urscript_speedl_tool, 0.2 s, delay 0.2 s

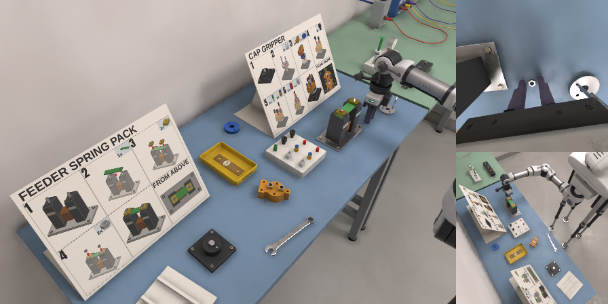R 510 842 1053, -1 100 0, 60 1 80, 25. Base. Camera 1736, 0 69 72, 100 0 0

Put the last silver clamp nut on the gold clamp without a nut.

speedl(in_tool([0.000, 0.000, 0.000, 0.00, 0.00, 0.00]), a=5)
rq_move(255)
set_base([0.000, 0.000, 0.00])
